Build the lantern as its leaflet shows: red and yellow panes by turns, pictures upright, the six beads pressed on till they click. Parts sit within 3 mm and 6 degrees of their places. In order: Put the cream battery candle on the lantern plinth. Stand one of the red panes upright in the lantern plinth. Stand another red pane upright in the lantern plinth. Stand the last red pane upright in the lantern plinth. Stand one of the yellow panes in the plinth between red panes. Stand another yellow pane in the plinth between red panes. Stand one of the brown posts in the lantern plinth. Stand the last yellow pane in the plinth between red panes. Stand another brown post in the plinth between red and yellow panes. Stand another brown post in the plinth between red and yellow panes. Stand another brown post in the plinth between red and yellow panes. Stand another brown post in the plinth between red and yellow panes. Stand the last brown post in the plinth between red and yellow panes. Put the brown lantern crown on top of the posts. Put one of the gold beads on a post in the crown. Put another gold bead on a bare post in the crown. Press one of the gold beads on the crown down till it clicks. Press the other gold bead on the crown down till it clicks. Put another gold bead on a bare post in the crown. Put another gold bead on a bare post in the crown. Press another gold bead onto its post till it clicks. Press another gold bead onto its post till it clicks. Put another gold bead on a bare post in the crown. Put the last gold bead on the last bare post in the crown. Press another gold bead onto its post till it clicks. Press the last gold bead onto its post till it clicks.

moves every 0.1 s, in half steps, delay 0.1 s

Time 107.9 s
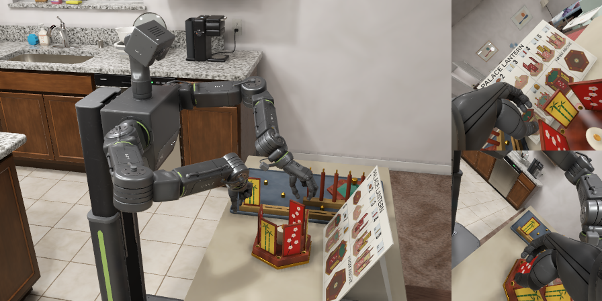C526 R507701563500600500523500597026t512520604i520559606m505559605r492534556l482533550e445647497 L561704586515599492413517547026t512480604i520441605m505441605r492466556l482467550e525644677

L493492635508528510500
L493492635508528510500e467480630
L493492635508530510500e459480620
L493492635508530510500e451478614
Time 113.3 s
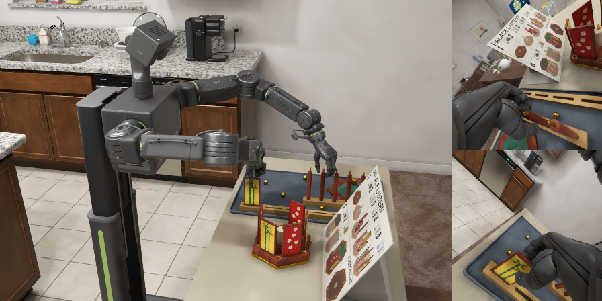C526 R523719630500600501523499597027t512520604i520559606m505559605r492534556l482533550e496644543 L588713637500600499440501580030t512482604i520439605m505439605r492466556l482467550e520650703

hold
hold
Lt501490500i498508501m498510501
Lm498509501
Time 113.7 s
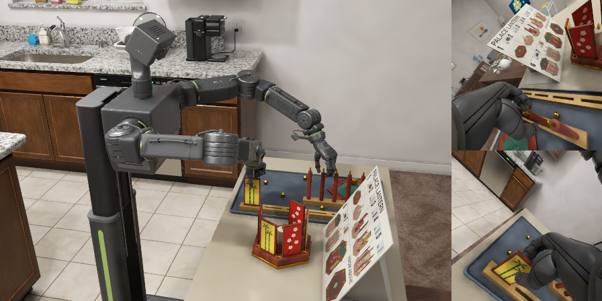C526 R523719630500600501523499597027t512520604i520559606m505559605r492534556l482533550e496644543 L588713637500600500440501580030t512482604i520439605m505439605r492466556l482467550e520650703

Li498508500m498510500
Li499508499m500507499
Lm500505499
hold
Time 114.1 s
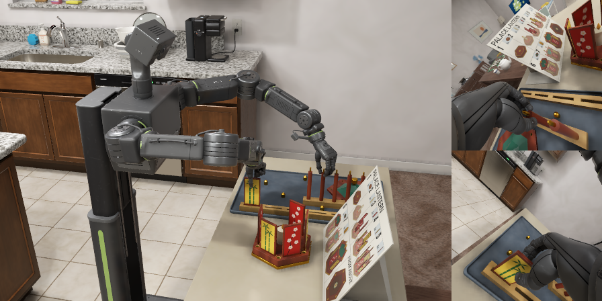C526 R523719630500600501523499597027t512520604i520559606m505559605r492534556l482533550e496644543 L588713637500600500440501580010t513473605i518449606m503451606r492466556l482467550e520650703

Lt500497500i500506499m500504499
Lt500494499i500507498m500505498
Lt500492499i500508498m501506498
Lt500490498i500508498
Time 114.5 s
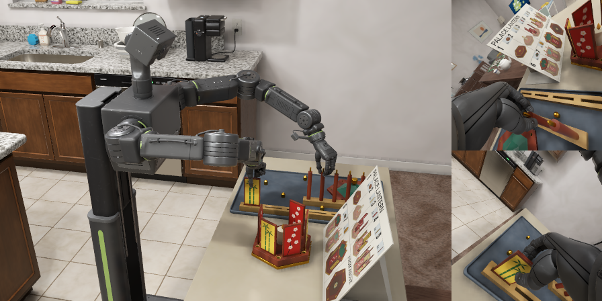C526 R523719630500600501523499597027t512520604i520559606m505559605r492534556l482533550e496644543 L588713637500600500440501580009t513474605i518452606m503454605r492466556l482467550e520650703

Lt500488497m501504498
Lt501486495i499506497m500503498
hold
hold
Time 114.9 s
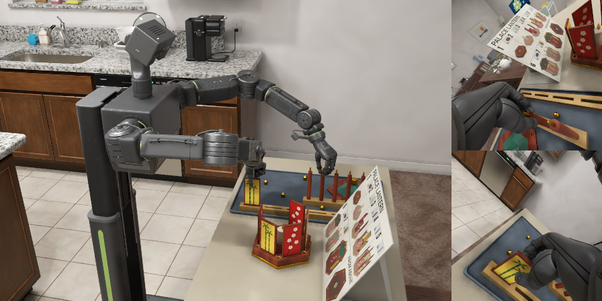C526 R523719630500600501523499597027t512520604i520559606m505559605r492534556l482533550e496644543 L588713637500600500440500580008t513473605i519453606m504454605r492466556l482467550e520650703

Rt501512500i498492500m498491501
Rt501513500
Ri498492500m499490500
Ri499492499m500493499
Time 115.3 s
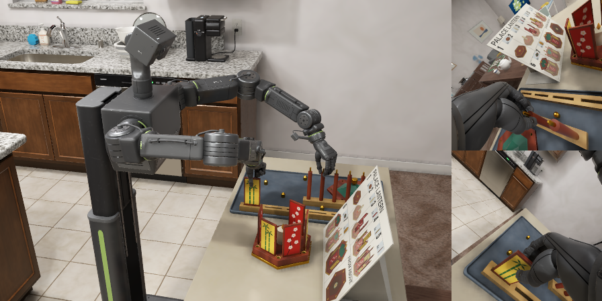C526 R523719630500600501523499597013t513527605i519553606m503553606r492534556l482533550e496644543 L588713637500600500440500580007t513472605i518451606m503453605r492466556l482467550e520650703

hold
Rt500502500m500496499
Rt500504500i500496500m500495498
Rt500506499i500495499m500494497
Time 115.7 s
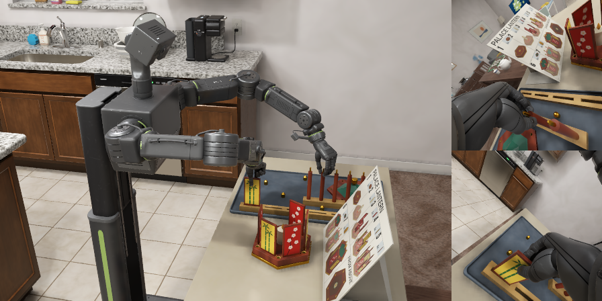C526 R523719630500600501523499597004t513531605i518547605m503547606r492534556l482533550e496644543 L588713637500600499440501580007t513472605i518451606m503453605r492466556l482467550e520650703

Rt499508498i500494499m500494497
Rt499510497i500494498m500494497
Rt499512496m501494497
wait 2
R497484499 L496482500
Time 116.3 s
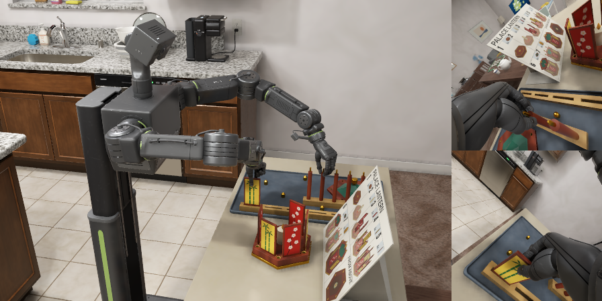C526 R523719630500600501523499597002t513531605i518545606m504545605r492534556l482533550e496644543 L588713637500600499440501580007t513472605i518451606m503453605r492466556l482467550e520650703

R497466497 L496464500
R494440489499496498500 L497438499
R490424474499492498500 L497416497
R483418444500484500500 L497394497e494452500
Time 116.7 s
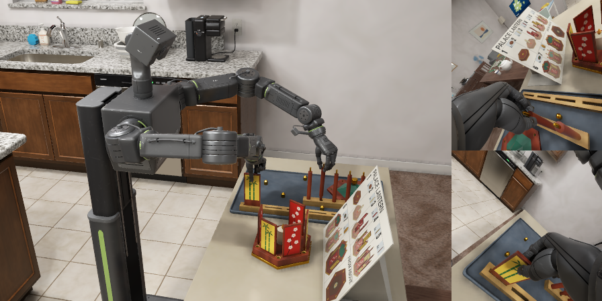C526 R523712630500600500522499597002t513531605i518545606m504545605r492534556l482533550e495642542 L588707637500600499440501580007t513472605i518451606m503453605r492466556l482467550e520648704

R477420417500476500500 L494378496
R473424399501472502500e446502411 L492372496
R473426393499468503500e440500413 L483372496
R470428392499468503500e439500422 L459386494
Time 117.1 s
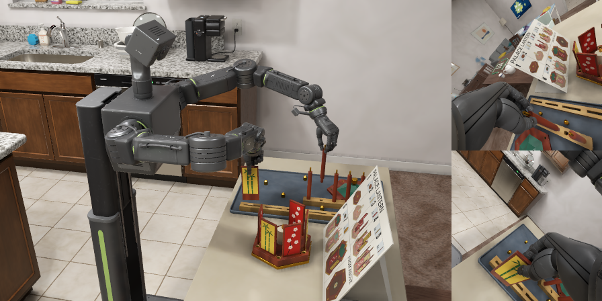C526 R519699616501600501509499600002t513531605i518546606m504545605r492534556l482533550e488640529 L587687636500600499440501580007t513472605i518451606m503453605r492466556l482467550e518639705

R470428392498468501500e437502428 L428408490
R470428392498468501500e438500436 L399438486
R471428393498468501500e442498447 L381464485
R474428395499468503500e445494454 L372482482
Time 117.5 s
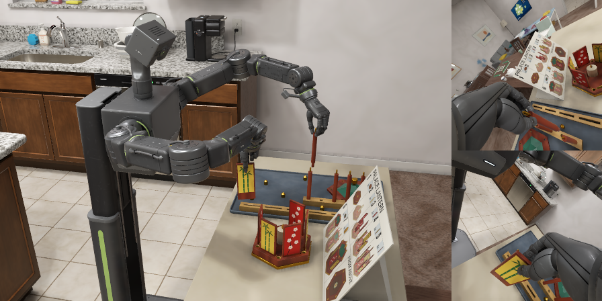C526 R514685595501600500488500599002t513531605i518546606m504545605r492534556l482533550e474639514 L573672634501600500440501580007t513472605i518451606m503453605r492466556l482467550e512629712

R476432400499470503500 L372490482
R480444418499476503500 L373494481501502502500
R484460440498482501500e473488484 L379494483
R489476466498488501500e487488494 L399496486
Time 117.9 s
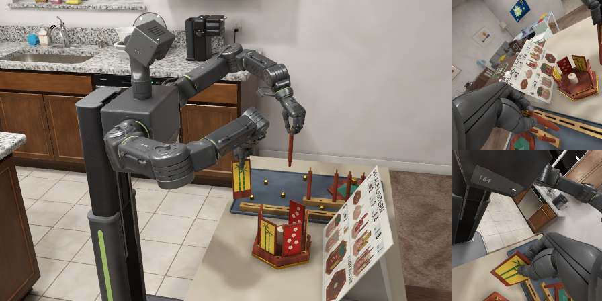C526 R511675580501600500474500596002t513531605i518546606m504545605r492534556l482533550e466638508 L552670631501600500440501580007t513472605i518451606m503453605r492466556l482467550e506627718

R494488483 L426496491
L457498495
L480500497
hold
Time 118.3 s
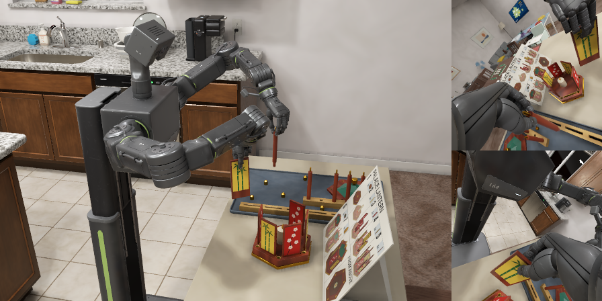C526 R510674578501600500471500596002t513531605i518546606m504545605r492534556l482533550e465637508 L542669630501600500440501580007t513472605i518451606m503453605r492466556l482467550e504625720

R498500501
hold
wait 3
R499500503 L499500503
hold
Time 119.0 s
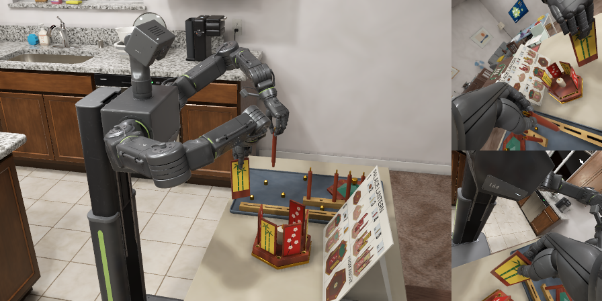C526 R510674578500600500471500596002t513531605i518546606m504545605r492534556l482533550e465637508 L542670630500600500441500580007t513472605i518451606m503453605r492466556l482467550e504625720

hold
hold
hold
R515502507
R540504515499500503500
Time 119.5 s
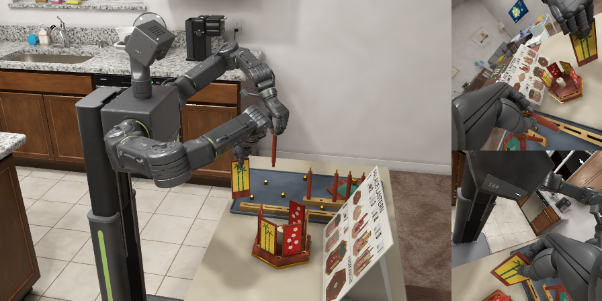C526 R511674579500600500471500596002t513531605i518546606m504545605r492534556l482533550e466637508 L542670630500600500441500580007t513472605i518451606m503453605r492466556l482467550e504626720

R574510528e564490551
R602516539499498503500e580484572
R617528544499498503500e588494587
R614546543e587514591
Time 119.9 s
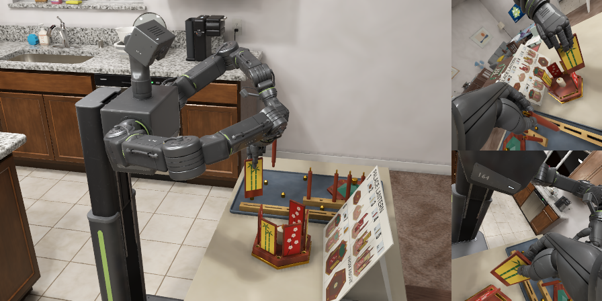C526 R524676583498600499470500596002t513531605i518546606m504545605r492534556l482533550e474636515 L542670630500600500440500580007t513472605i518451606m503453605r492466556l482467550e504626720

R587576532498500501500e567536571
R555606520e547556546
R524626508e528562524
R507628502e514564510 L495498498
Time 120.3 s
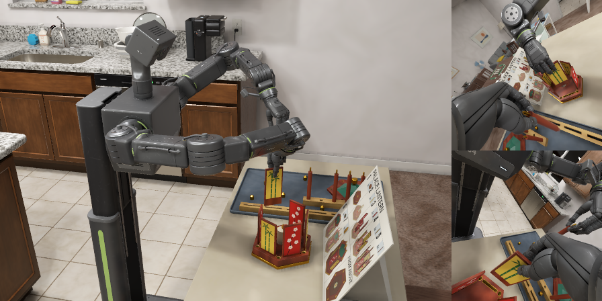C526 R539693589496600499470500595002t513531605i518546606m504545605r492534556l482533550e488643529 L542670630500600500441500580007t513472605i518451606m503453605r492466556l482467550e504626720

R500608500e508556505
R497582499e506544504
R498546501e504524505
hold
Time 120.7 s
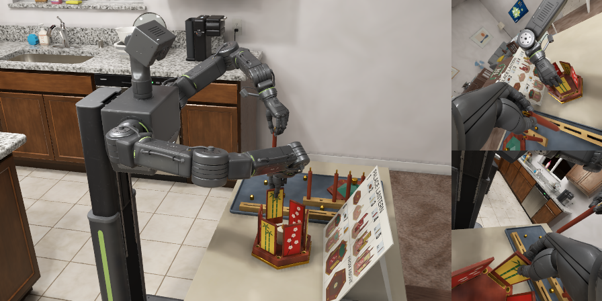C526 R539708589496600499470500595002t513531605i518546606m504545605r492534556l482533550e489650529 L542670630500600500441500580007t513472605i518451606m503453605r492466556l482467550e504626720

hold
hold
hold
hold
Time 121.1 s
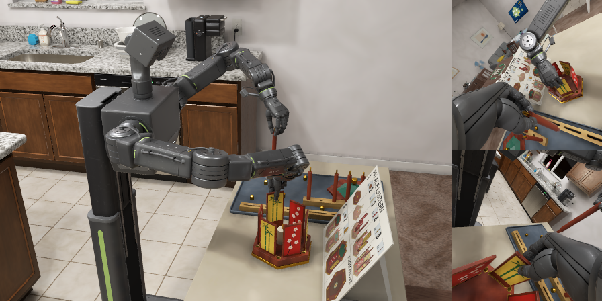C526 R539709589497600499470500595002t512531605i518546606m504545605r492534556l482533550e489651529 L542670630500600500441500580007t513472605i518451606m503453605r492466556l482467550e504626720

hold
R497498499
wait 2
R497500499
R497506497503498501500
R497510497
R496512500
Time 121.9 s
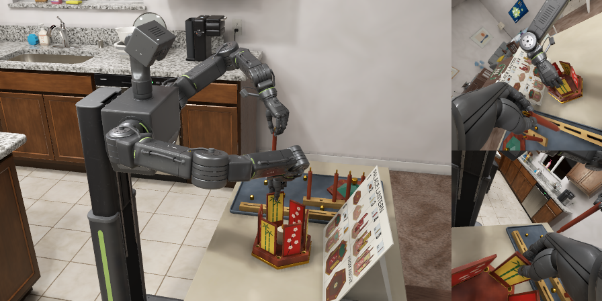C526 R539710589497600499470500595002t512531605i518546606m504545605r492534556l482533550e489651529 L542670630500600500441500580007t513472605i518451606m503453605r492466556l482467550e504626720

R496512500
R496512501
R497512499
R498510501
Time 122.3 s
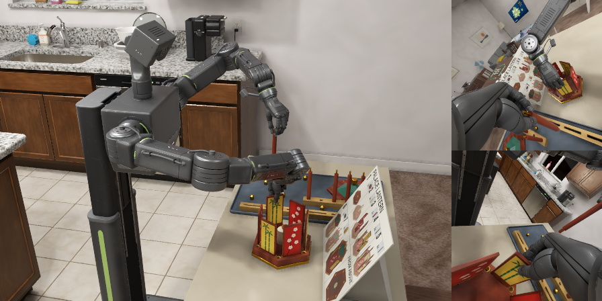C526 R539712589496600500469499595002t512531605i518546606m504545605r492534556l482533550e489653529 L542670630500600500441500580007t513472605i518451606m503453605r492466556l482467550e504626720

R497510499
R497512499
R497512499
R496512501
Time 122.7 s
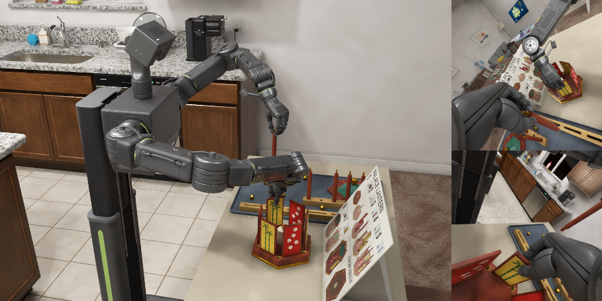C526 R539714589496600500469499595002t512531605i518546606m504545605r492534556l482533550e489654530 L542670630500600500441500580007t513472605i518451606m503453605r492466556l482467550e504626720

R496510501
R497510499
R497508499
hold
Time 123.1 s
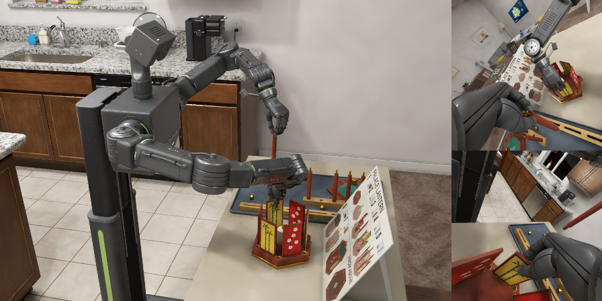C526 R539716589496600500469499595002t512531605i518546606m504545605r492534556l482533550e489656530 L542670630500600500441500580007t513472605i518451606m503453605r492466556l482467550e504626720

hold
Rt499502499i499500499m500501500
Rt500501500i499500500m499500500
R497498499t500499500i500501500m500501500
R497494499
R497476499t500498500i500501500m500502500
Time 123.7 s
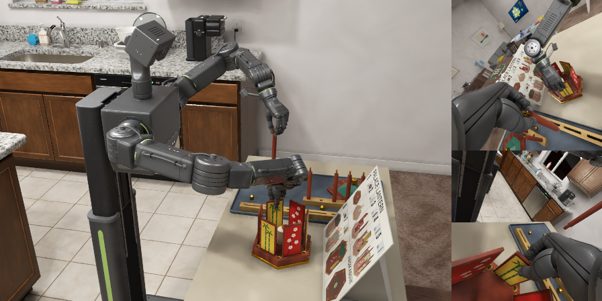C526 R539716589496600500469499595004t511530605i518547606m503546605r492534556l482533550e489656530 L542670630500600500441500580007t513472605i518451606m503453605r492466556l482467550e504626720

R497458499500502500500t500498500i500502500m500502500
R499438496500508500500t500495500i500506500m500506500e495466493
R497432493500516500500t501491499i501511499m501511500e490462485
R499448485500526500500e483468477
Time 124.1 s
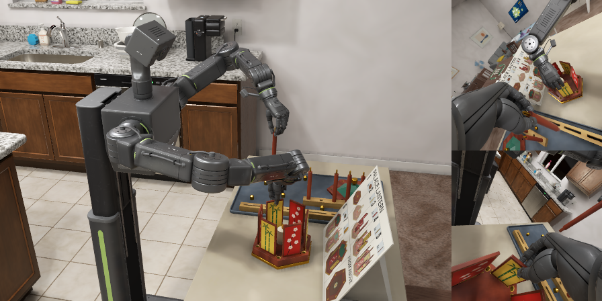C526 R539711588496600500471499596009t511527605i518549606m503549605r492534556l482533550e489653529 L542670630500600500441500580007t513472605i518451606m503453605r492466556l482467550e504626720

R497470480500536500500i501507500m501506500e472478466 L497500497
R500488477500544500500m501502500e472482466 L491504482
R499492475500546500500i501501500 L486510463
R499494475499546498500 L475522433e530478448
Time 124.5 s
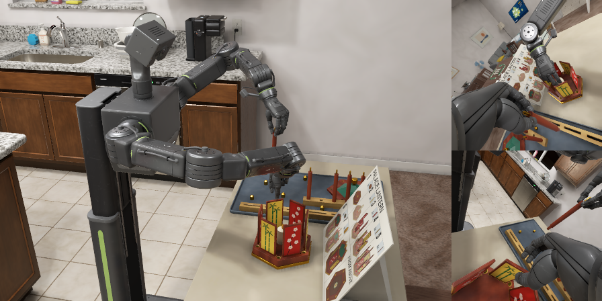C526 R539704586496600500489500599026t512520604i519559606m505558605r492534556l482533550e485648523 L542670630500600500440500580007t513472605i518451606m503453605r492466556l482467550e504626720

R499494475499546498500 L466532410499500498500e539474426
R499494475499546498500 L460538393e544474407
R497496475499546498500 L457540386497500499500e546482395
R497494475499546498500 L457540384e544488388
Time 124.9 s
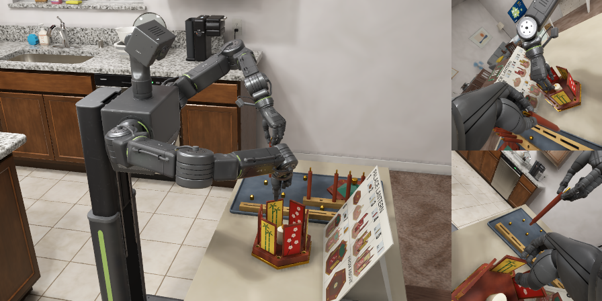C526 R540703581497600500521500598027t512520604i520559605m505558605r492534556l482533550e478643516 L537676614501600500440500580007t513472605i518451606m503453605r492466556l482467550e512620704

R497494475499546498500 L457542384497498499500e541498380
R498494477500546500500 L459554391e536508384
R498494477499546498500 L464572404e534526391
R498494477499546498500 L474592431497500499500e531542418
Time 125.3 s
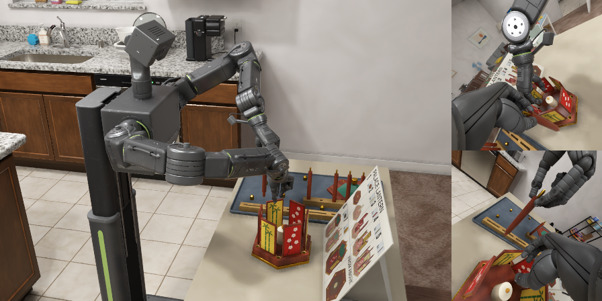C526 R540703577498600501544500590027t512520604i520559605m505558605r492534556l482533550e474640514 L531683596501600500440501580007t513472605i518451606m503453605r492466556l482467550e517620689

R498494477499546498500 L483602459
R499494479499546498500e482466496 L491590482
R499494481500546500500e483476496 L496568495497500499500
R499494479500546500500e488486496 L498540501
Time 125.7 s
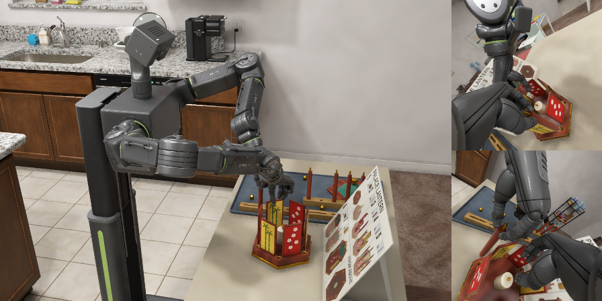C526 R540702573499600501567500575027t512520604i520559605m505558605r492534556l482533550e470633512 L528698587501600499440501580007t513472605i518451606m503453605r492466556l482467550e522628676

R499494479498546501500e486494492 L497518503
R499494481497542499500e490504491
R498494484497536499500e492512490
R500496489499524498500
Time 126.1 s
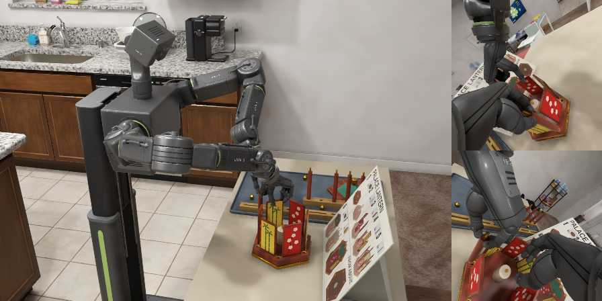C526 R540701569499600500584501554027t512520604i520559605m505558605r492534556l482533550e467632511 L527704587501600499440502580007t513472605i518451606m503453605r492466556l482467550e523632676

hold
hold
hold
hold
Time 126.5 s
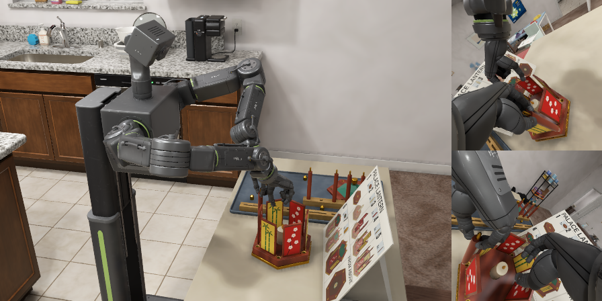C526 R540701567500600500589500545027t512520604i520559605m505558605r492534556l482533550e466633510 L527704587501600498440502580007t513472605i518451606m503453605r492466556l482467550e523632676

hold
hold
R498500505 L499498503
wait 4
L501500502
L502504499
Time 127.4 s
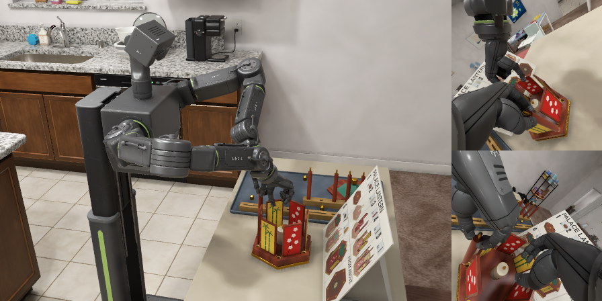C526 R540701568500600500589500545027t512520604i520559605m505558605r492534556l482533550e466633510 L528704587501600498440502580007t513472605i518451606m503453605r492466556l482467550e523631676

L506508498
L507510495
L505510496
L503510497
